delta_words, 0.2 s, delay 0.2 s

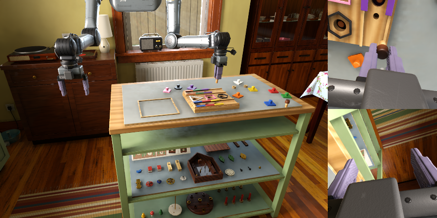R -414 396 955, 0 100 0, -100 0 -6, 94. L 306 418 1229, -1 100 0, -19 0 98, 20. Base. Camera 542, 0 45 89, 100 1 0

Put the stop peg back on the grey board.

R right 0 L right 53 down 16 away 77 tipaway 0 close 3 B500500500
